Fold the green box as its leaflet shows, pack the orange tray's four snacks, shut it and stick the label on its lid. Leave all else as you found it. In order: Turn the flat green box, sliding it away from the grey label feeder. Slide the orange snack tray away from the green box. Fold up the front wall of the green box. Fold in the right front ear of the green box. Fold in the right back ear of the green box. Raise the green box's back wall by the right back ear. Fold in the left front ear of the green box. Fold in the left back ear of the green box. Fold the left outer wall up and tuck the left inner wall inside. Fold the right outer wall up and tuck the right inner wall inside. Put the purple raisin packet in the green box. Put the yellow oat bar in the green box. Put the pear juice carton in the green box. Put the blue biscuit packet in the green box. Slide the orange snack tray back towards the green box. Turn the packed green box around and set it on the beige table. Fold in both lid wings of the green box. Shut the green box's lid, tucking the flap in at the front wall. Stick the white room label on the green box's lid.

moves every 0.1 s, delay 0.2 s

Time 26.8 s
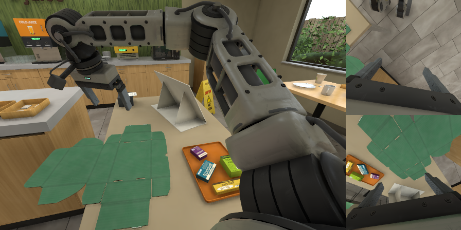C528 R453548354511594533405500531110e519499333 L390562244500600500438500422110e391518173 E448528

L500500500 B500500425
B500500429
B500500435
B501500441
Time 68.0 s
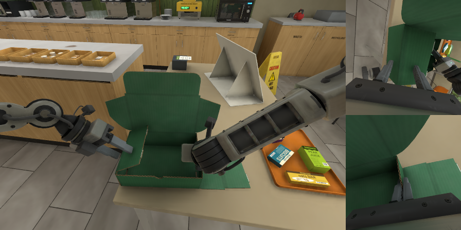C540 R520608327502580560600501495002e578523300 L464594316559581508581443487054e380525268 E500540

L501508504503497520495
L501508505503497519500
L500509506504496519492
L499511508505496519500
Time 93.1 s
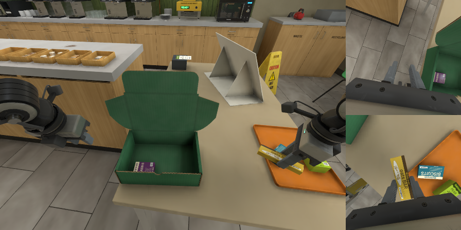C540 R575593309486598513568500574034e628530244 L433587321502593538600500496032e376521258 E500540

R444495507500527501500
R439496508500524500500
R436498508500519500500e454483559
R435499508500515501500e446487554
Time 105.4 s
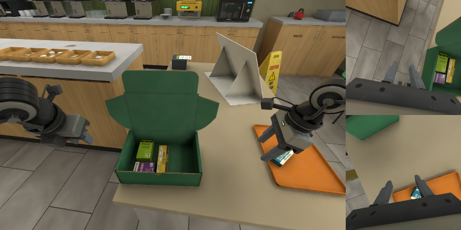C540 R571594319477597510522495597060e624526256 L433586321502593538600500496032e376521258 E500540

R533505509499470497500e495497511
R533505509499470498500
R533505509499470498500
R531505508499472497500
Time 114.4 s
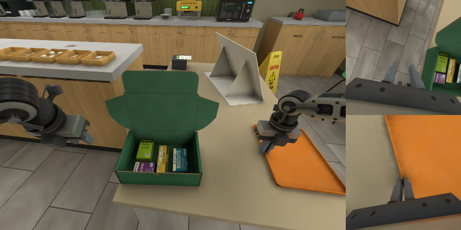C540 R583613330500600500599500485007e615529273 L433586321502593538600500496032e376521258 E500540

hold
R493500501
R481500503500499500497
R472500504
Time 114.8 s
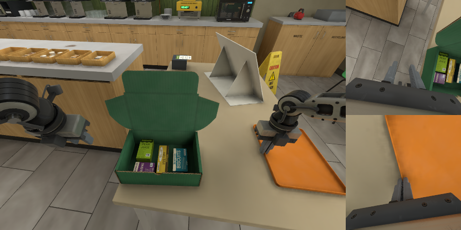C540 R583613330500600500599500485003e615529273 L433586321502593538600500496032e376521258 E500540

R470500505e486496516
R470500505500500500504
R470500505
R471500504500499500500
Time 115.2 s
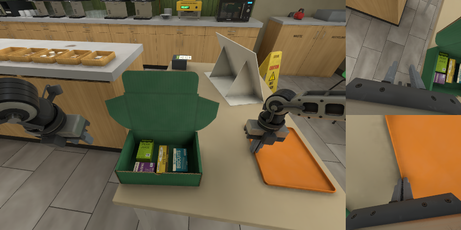C540 R573614332500600500599500486003e610528278 L433586321502593538600500496032e376521258 E500540

R471499504
R477499504500499500515
R489499502
hold
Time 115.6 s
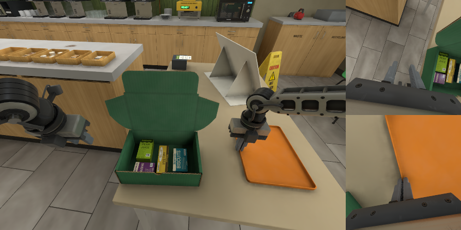C540 R560614334500600500599500487003e604528285 L433587321502593538600500496032e376521258 E500540

hold
R500493500
R500479500
R500468500
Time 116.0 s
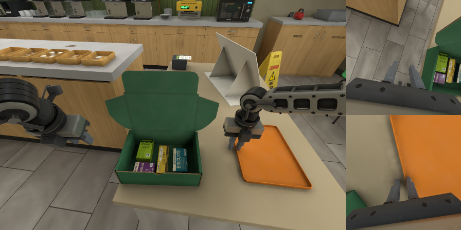C540 R557613334500600500599500487018e602528287 L433587321502593538600500496032e376521258 E500540

R500465500
R500474500500500500500
R501488500
hold
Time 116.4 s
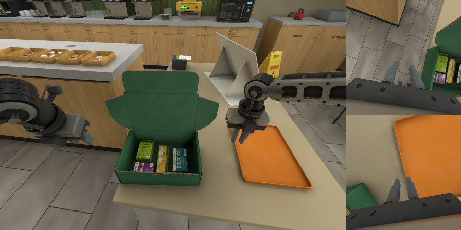C540 R557601335500600500599500488018e604523285 L433587321502593538600500496032e376521258 E500540

hold
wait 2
R499501500
hold
hold
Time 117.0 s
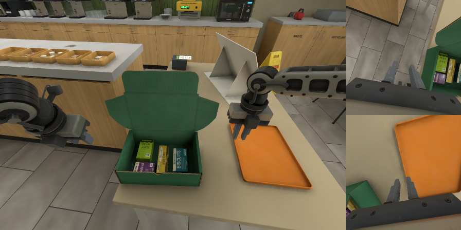C540 R557598334500600500599500487018e604522284 L433587321502593538600500496032e376521258 E500540

hold
R483493481506499499514e504489494 L520503504
R466486462513497499500 L540507507
R457484458516496499500 L548508508
R452486466516496499500 L547509508
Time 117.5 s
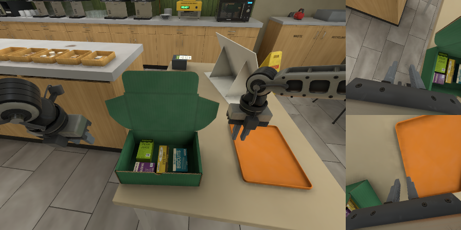C540 R554597331501600503599500488029e605520283 L436587322502593538600500496032e378519261 E500540

R445491489515496499500 L541516507
R443499509514497499500e453493532 L533524505
R455519514510498500500e455506529 L519527504
R473534510506499500500 L506526501500500500500
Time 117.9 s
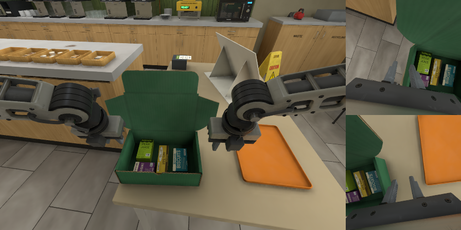C540 R533591319502596528600500494032e598514287 L456592325501593537600500496032e392517281 E500540

R489531505 L501519500
R497519502501500501468 L499512500500500500468
R501508500 L499505500
R501503500
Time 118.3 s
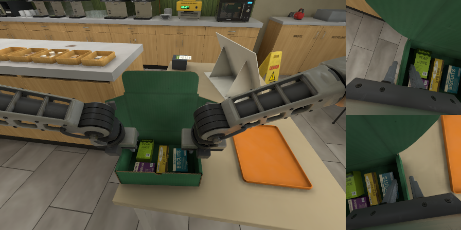C540 R520602323502593537600499496032e583520297 L461603326501593537600500496032e397522287 E500540

R500501500
hold
hold
R502476501499499500500 L502476500e499484496
R506451502 L506451501500499500500e498473493
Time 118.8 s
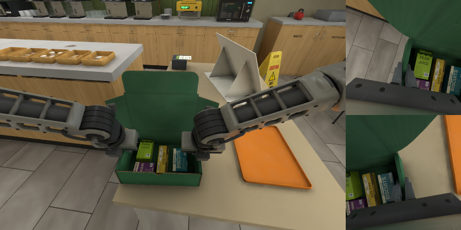C540 R520604323501592538600500496009e584521297 L461604326501593537600500496009e397523287 E500540

R512439504500499500500 L512439502501499500500e503468494
R517442506500499500500 L517441503501499500500e509470498
R519444508500498500500 L519443505501498500500e513471499
R519448507 L519447504
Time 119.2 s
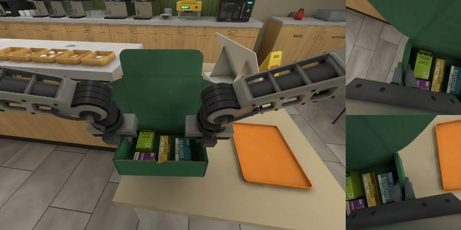C540 R523587324501593538600500497009e589511292 L464587326501593537600500497009e398514285 E500540

R511467503 L512466502
R504488501
hold
hold
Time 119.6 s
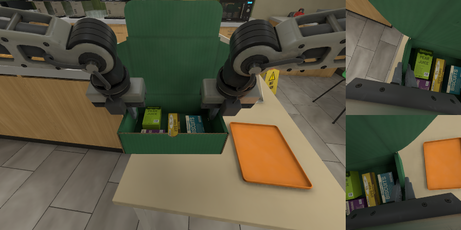C540 R529567327500593538600500499009e597504284 L471566327500593537600500499009e403504285 E500540

B499500501
B494500507
B483500519
R499499499 B471499533
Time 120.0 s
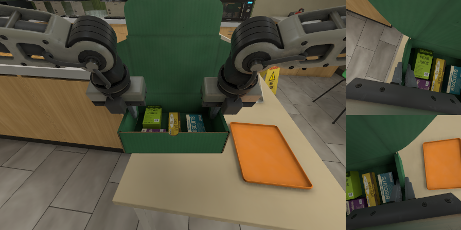C540 R530566327500593538600500499009e597503283 L471566328500593537600500499009e403504285 E500540

R498498498 L499497497 B460498546
L499497498 B451497556
B443497564
L500498499500500500500 B438497570
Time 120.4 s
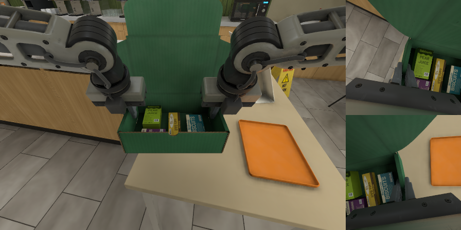C540 R529567327500593538600500500009e597503283 L471567327500593537600500499009e403504285 E500540

R499499499 L500499499 B436496573
R500499500500500500500 B437495573
B439495571
B443496566
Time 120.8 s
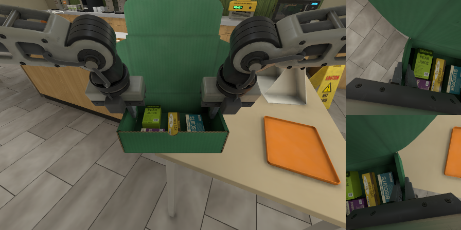C540 R529566327500593538600500499009e597503284 L471566328500593537600500499009e403504285 E500540

B450497557
B459498547
B470499536
L501500501 B481500523
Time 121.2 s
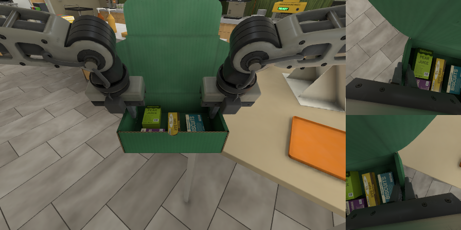C540 R529566327500593538600500500009e597504284 L471566328501593537600500499009e403504285 E500540

R501500501 L501500501 B493500509
L502500501 B505500506
B516500514
R500501501 B525501527
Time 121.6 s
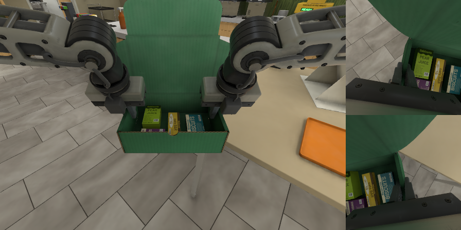C540 R529566327500593538600500499009e597504284 L471566328500593537600500499009e403504285 E500540

R498500500 B534502539
L499499500 B543502548
B551502556
L499500501 B557503563
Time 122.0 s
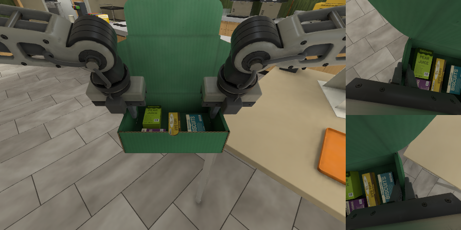C540 R530566327500593538600500499009e597504284 L471566328500593537600500499009e403504285 E500540

R499500501 B562504568
B566505572
B567505573
B566505573
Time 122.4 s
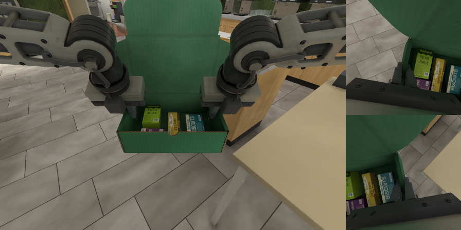C540 R529566327500593538600500499009e597504284 L470566327500593537600500499009e402504285 E500540

B565504571
L500499499501500500500 B562504568
B557503563
B550503556
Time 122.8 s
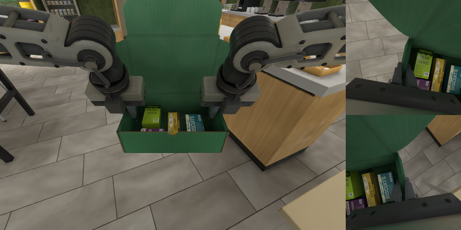C540 R529566327500593538600500500009e597504284 L470566327500593537600500499009e402504285 E500540

B542502547
B534501537
L501498499 B525501527
R501499498 B515500516
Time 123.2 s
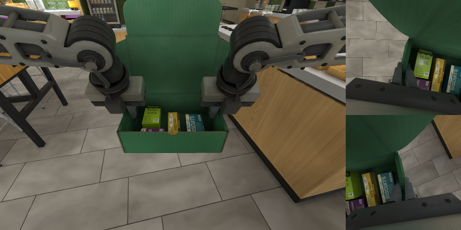C540 R529566327500593538600500500009e597503283 L470566327500593537600500500009e403504285 E500540

R501499498 L501498499
B502500496
B506500489
L500500501 B512500482
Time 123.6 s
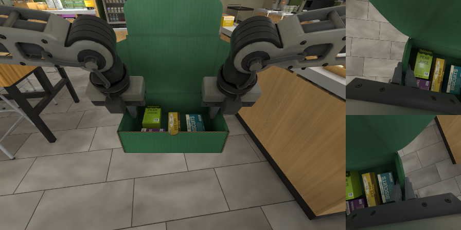C540 R530566327500593538600500499009e597504283 L471566327501593537600500499009e403504285 E500540

B518500476
R501500500 B522499470
B526499464
B530499458
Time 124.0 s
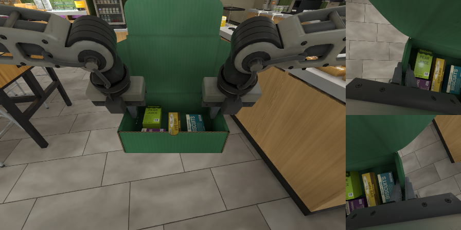C540 R530566327500593538600500499009e598504283 L471566327500593537600500499009e404504287 E500540

L501499501 B534499453
B537498447
B540498442
B544497437
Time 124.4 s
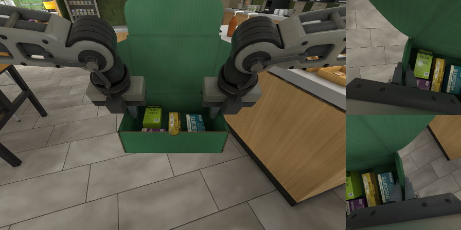C540 R530566327500593538600500499009e597504283 L471566328501593537600500499009e403504285 E500540

B547497433
R501500500 L501500500 B549497430
B552497426
B554496423
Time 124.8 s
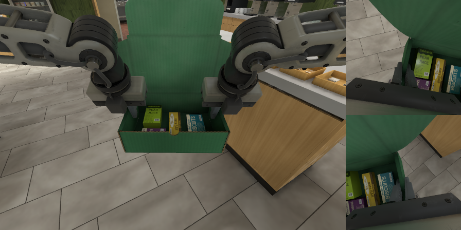C540 R530566327500593538600500499009e597504283 L471566328500593537600500499009e403504285 E500540

B555496421
B557495419
B558495417
B558495416
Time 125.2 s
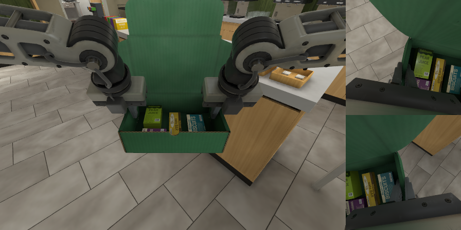C540 R530566327500593538600500499009e598504283 L471566327500593537600500499009e403504285 E500540

B558496416
B559496416
B559496416
B558495418
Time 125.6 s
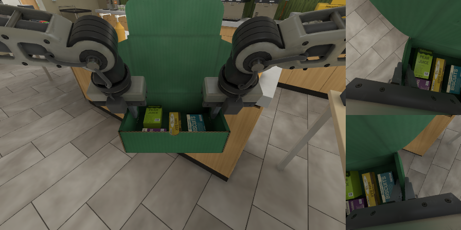C540 R530566327500593538600500499009e598504283 L471566328500593537600500499009e403504285 E500540

L501499500 B556495420
B554496422
R500499499 B552497424
B551497427
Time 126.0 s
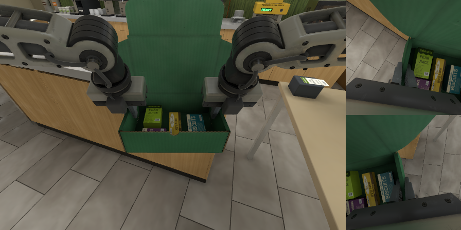C540 R530566327500593538600500499009e598504283 L471566328500593537600500499009e403504285 E500540

B549497431
B546497435
B542497439
B538498444
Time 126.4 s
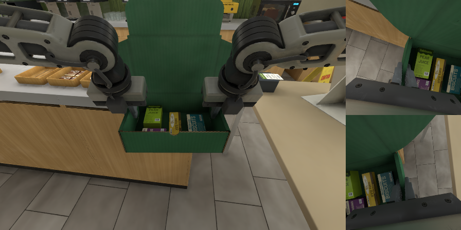C540 R530566327500593538600500499009e597504283 L471566328500593537600500499009e403504285 E500540

B535498449
R499499499 L499499499 B532499455
B528499461
B523499467
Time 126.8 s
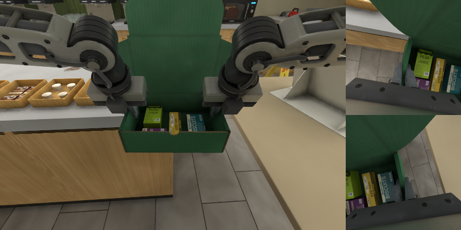C540 R530566327500593538600500499009e597504283 L471566328500593537600500499009e403504285 E500540

R499499499 B519500472
B515500479
L499499500 B510500486
B505500492
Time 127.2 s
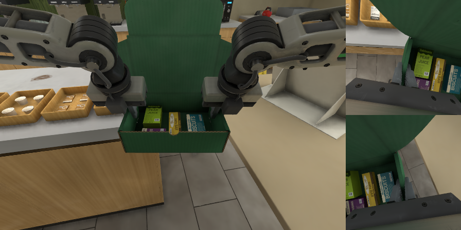C540 R530566327500593538600500499009e597504283 L471566327500593537600500499009e403504285 E500540

R499499499
hold
hold
hold
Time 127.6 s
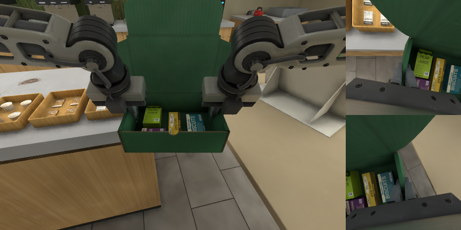C540 R530566327500593538600500499009e597504283 L471566328500593537600500499009e403504285 E500540

R500499500500500500500
B507500491
B521500475
R501501501 B536499457
B546498445
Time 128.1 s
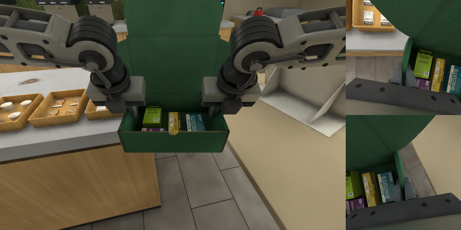C540 R530566327501592538600500499009e597504284 L471566328500593538600500499009e403504286 E500540

B549497440
L501499500 B547497443
R501499499 B539498453
R500499499 B526499469
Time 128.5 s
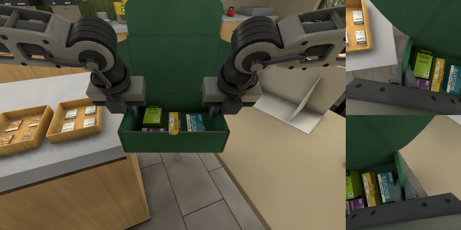C540 R530566327500593538600500499009e597504283 L471566328500593537600500499009e403504285 E500540

L499499498 B510500486
R498498498 L498498497 B500500494
B498500491
B500500481
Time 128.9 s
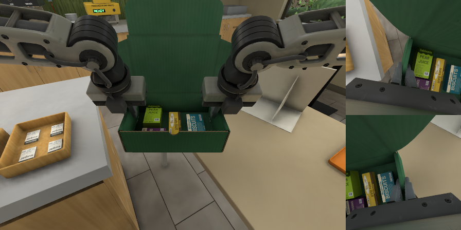C540 R530567327500593538600500499009e597504283 L471567327500593537600500499009e403504285 E500540

B502500472
R501500499 L501499500 B504500464
R501499499 L501499500 B504500457
B504500450
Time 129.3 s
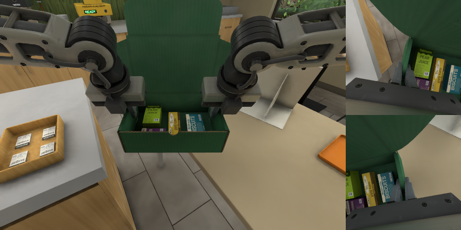C540 R530566327500593538600500500009e597504283 L471566327500593537600500500009e403504285 E500540

B504500444
B505500438
L501499500 B505499433
R501500500 B505499428
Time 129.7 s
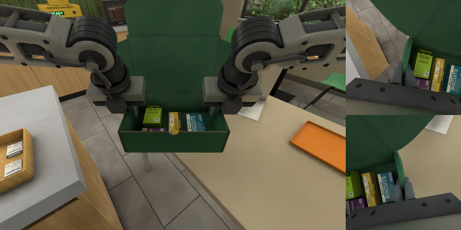C540 R530566327500593538600500499009e597504283 L471566328501593537600500499009e403504285 E500540

R501500499 B505500425
B506500422
B506500420
B506499418
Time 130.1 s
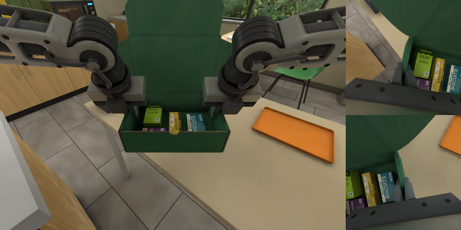C540 R530566327500593538600500499009e597504283 L471566328500593537600500499009e403504285 E500540

B506499418
B506499419
B506500420
B505500422
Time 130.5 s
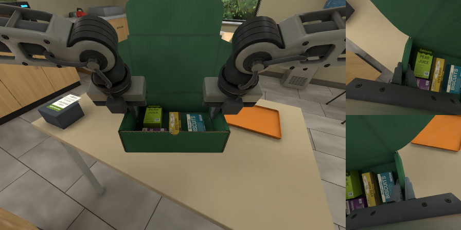C540 R530566327500593538600500499009e597504283 L471566328500593537600500499009e403504285 E500540

B505500424
B505500428
B505500433
B505499438
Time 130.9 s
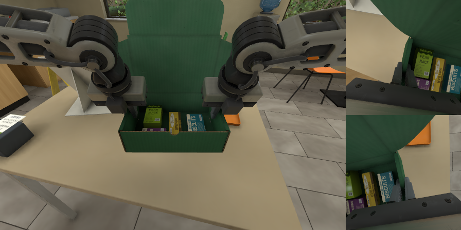C540 R530566327500593538600500499009e597504283 L471566328500593537600500499009e403504285 E500540

B504499443
B504500450
R499499500 B503500457
L499500500 B503500464
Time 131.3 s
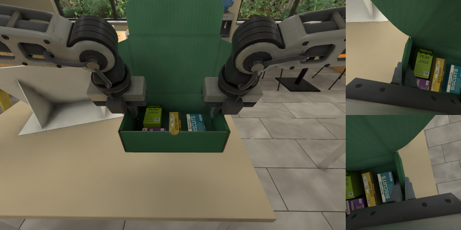C540 R530566327500593538600500499009e597504283 L471566328500593537600500499009e403504285 E500540

B502500471
L499499500 B501500480
R499499499 B501500488
R499499499 L499499499
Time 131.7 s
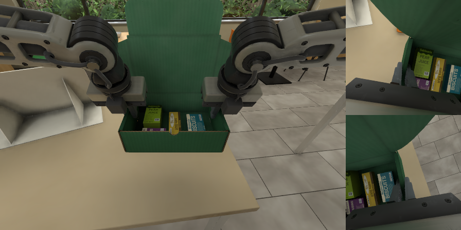C540 R530566327500593538600500499009e597504283 L471566328500593537600500499009e403504285 E500540

R499500500
hold
hold
hold
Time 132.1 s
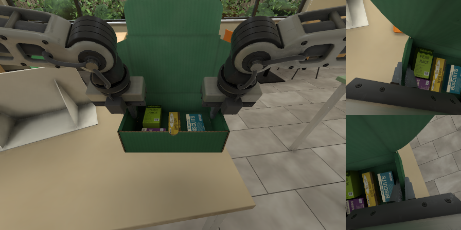C540 R530566327500593538600500499009e597504283 L471566327500593537600500499009e403504285 E500540

R505518519500496500500 L506520513500496500500
R509537539500493500500 L511541526500492500500
R511547546500492500500 L513552530500491500500
R509547541500492501500 L511551525501491500500
